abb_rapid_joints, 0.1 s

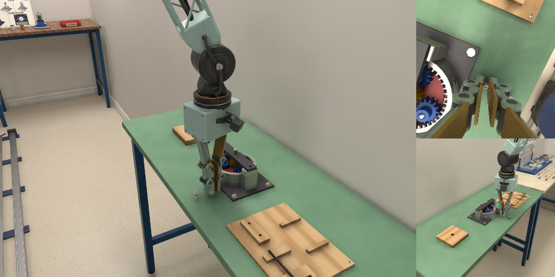R joints 21 43 111 0 26 -118, 708 -262 34, 0 0 -100, -99 -11 0, 8. Torso joints 155. Base. Camera 256 -854 575, 52 71 -47, 80 -59 0
MoveAbsJ [21.1,43.3,110.6,-0.1,25.9,-117.5], vmax, fine, tool0;
g_MoveTo 7.9;
Set_torso [155.0];
Set_base [0.0,0.0,0.0];

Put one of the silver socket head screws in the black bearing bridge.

MoveAbsJ [21.0,42.6,110.5,-0.1,26.7,-118.5], vmax, fine, tool0;
g_MoveTo 0.0;
Set_base [-0.1,0.0,0.0];
